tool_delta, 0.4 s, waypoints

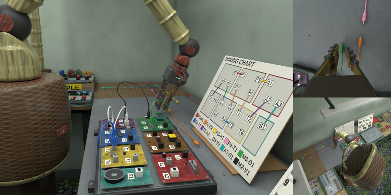R 72 309 1030, -36 92 18, 91 30 29, 21. Base. Camera 1160, 0 26 97, 100 -1 0

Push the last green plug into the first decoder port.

R499499525499500499500 B500500500
